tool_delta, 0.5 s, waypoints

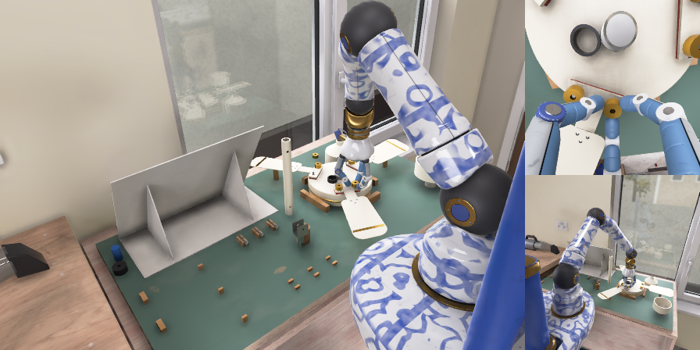R 221 631 964, 0 100 0, 100 0 -7, 22, tips 0 -20 146, 16 9 145, -16 9 145. Base. Camera 733, -4 52 85, 100 8 0

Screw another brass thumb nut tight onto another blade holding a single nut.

R501500499500500373503t500499500i501501501m499501501 B500500500
